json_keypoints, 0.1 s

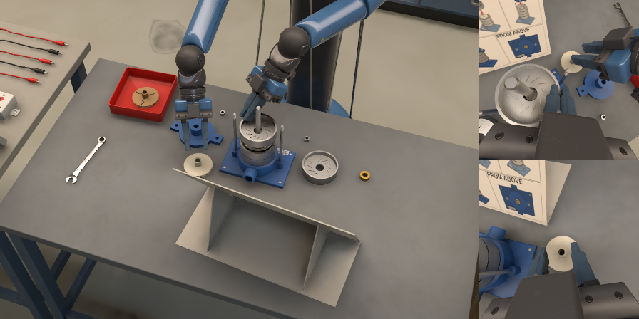R 549 -157 77, 59 25 -77, 39 -92 0, 38. L 475 -39 158, 52 -37 -77, -57 -82 0, 5. Base. Camera 1539 325 1426, -57 -21 -79, -32 95 -1
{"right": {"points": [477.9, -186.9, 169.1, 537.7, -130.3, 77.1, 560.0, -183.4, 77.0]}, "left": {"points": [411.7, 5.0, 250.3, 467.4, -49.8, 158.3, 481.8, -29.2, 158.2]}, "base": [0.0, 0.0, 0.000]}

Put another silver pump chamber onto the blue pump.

{"right": {"points": [477.6, -186.8, 169.2, 537.4, -130.3, 77.3, 559.7, -183.4, 77.2]}, "left": {"points": [411.5, 5.0, 249.1, 468.9, -47.3, 157.2, 480.5, -30.8, 157.2]}, "base": [0.1, 0.1, 0.000]}
